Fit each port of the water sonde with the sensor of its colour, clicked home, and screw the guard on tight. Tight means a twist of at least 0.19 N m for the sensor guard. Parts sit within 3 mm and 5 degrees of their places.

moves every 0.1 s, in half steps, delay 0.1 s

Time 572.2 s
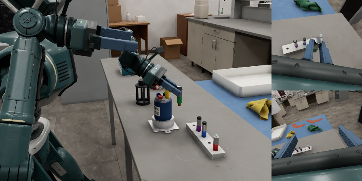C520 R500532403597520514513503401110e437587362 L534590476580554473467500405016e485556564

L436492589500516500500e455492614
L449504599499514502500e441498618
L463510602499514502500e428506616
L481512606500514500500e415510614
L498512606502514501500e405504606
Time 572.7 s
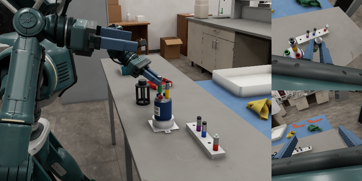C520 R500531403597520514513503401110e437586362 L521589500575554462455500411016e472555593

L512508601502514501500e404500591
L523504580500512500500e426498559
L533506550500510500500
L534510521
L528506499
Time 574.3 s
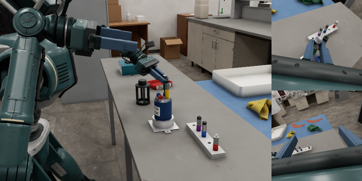C520 R500532403597520514513503401110e437586362 L528595519570555454445500416016e455557610

L501524498502500501500
L506532499502500504500
L507528498502500504500
L507536498502500507500e513502490
L507538498504500508500
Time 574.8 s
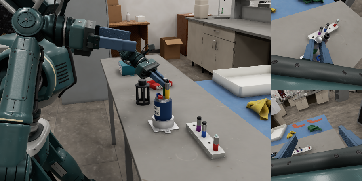C520 R500531403597520514513503401110e437586362 L528598519570554454445500416016e455560610

L510540497
hold
hold
hold
L504522501504498505500
L502508501500498503500
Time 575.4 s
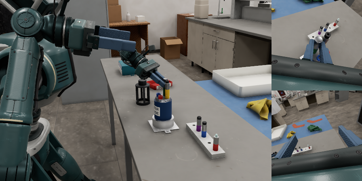C520 R500531403597520514513503401110e437587362 L529599518570555454445500417016e456559610

L500502503
L499496502500500500500
hold
hold
hold
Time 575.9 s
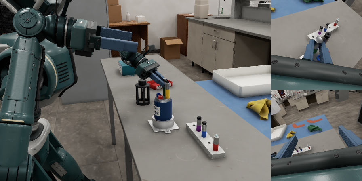C520 R501532403597520514513503401110e437586362 L528598519570555454445500417016e455559610

L500496503500500500515
hold
hold
L498502499
L497502500
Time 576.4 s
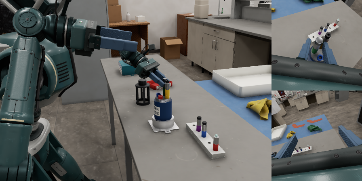C520 R500531403597520514513503401110e437586362 L528598519570555454445500417031e455559610

L489498504
L479496512
L462494514498498499500
L449492504
L450494467500498500500e512500491
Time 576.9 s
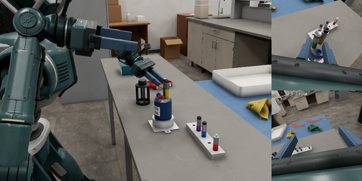C520 R500532403597520514513503401110e437586362 L522597521570554454446500416031e451559613

L460496427e556500462
L477494400500498500500e588504433
L493492390500496500500e600504413
L509492387e595502396
L524492388500498500500e584500391
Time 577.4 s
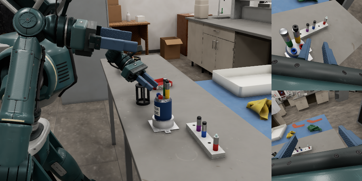C520 R500532403597520514513503401110e437586362 L516595500571554456447500415031e465560601

L539494394500498500500e567500393
L551498398500496500500e555502396
L563508410e541508401
L574520418498498499500e530516413
L582532431498498499500e522522421
